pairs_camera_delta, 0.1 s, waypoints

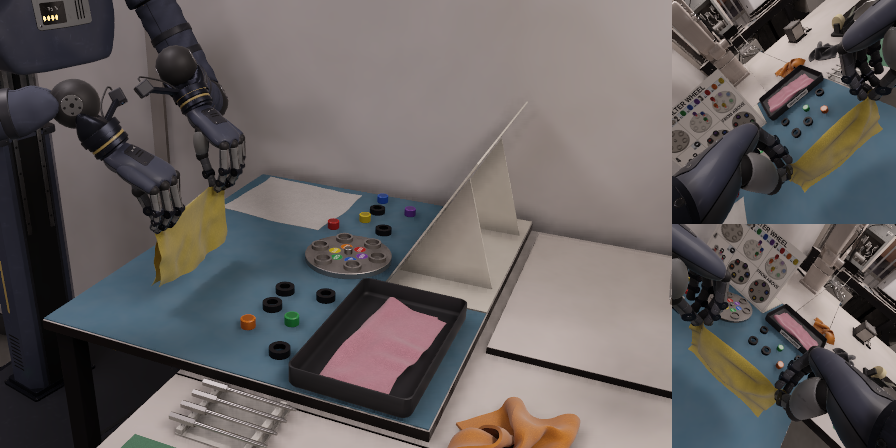R -282 -8 1220, 0 86 51, 98 10 -16, 0, tips 15 41 122, 21 54 124, 4 56 124, -13 52 121, -27 54 109. L -218 -73 1368, -6 94 35, -85 -23 48, 0, tips 15 -43 122, 21 -57 125, 4 -56 124, -13 -52 122, -28 -54 109. Base. Camera 670, 2 -91 -41

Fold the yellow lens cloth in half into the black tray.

R: position x=+29 y=+2 z=-9 rotation rx=-0.1 ry=-0.4 rz=-0.3 thumb thumb_x=+0 thumb_y=+5 thumb_z=-2 index index_x=+0 index_y=-5 index_z=-2 middle middle_x=+0 middle_y=-1 middle_z=-1 ring ring_x=+0 ring_y=+1 ring_z=+0 little little_x=+0 little_y=+1 little_z=+0 | L: position x=+32 y=+2 z=-9 rotation rx=-0.1 ry=-0.2 rz=-0.9 thumb thumb_x=+1 thumb_y=-5 thumb_z=-2 index index_x=+0 index_y=+5 index_z=-2 middle middle_x=+0 middle_y=+2 middle_z=-1 ring ring_x=+0 ring_y=+0 ring_z=+0 little little_x=+0 little_y=+0 little_z=+0 | base forward=-1 left=+0 turn_left=+0.0
